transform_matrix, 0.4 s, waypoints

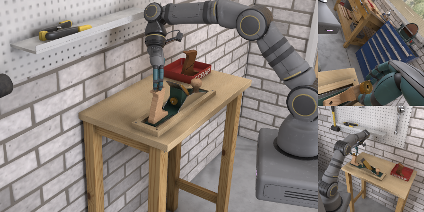R 502 -33 143, 0 0 -100, -20 98 0, 32, tips 13 17 105, 20 62 106, 5 62 106. Base. Camera 247 1173 669, 18 -88 -44, -98 -22 3
matrix: -0.981 -0.196 0.004 0.502 -0.196 0.981 0.003 -0.033 -0.004 0.002 -1.000 0.143; gripper: 0.032; thumb: 0.013 0.017 0.105; index: 0.020 0.062 0.106; middle: 0.005 0.062 0.106
base: 0.000 0.000 0.000

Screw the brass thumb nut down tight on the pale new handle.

matrix: -0.983 -0.181 0.004 0.502 -0.181 0.983 0.003 -0.033 -0.004 0.002 -1.000 0.143; gripper: 0.014; thumb: 0.013 0.026 0.105; index: 0.020 0.055 0.106; middle: 0.005 0.053 0.106
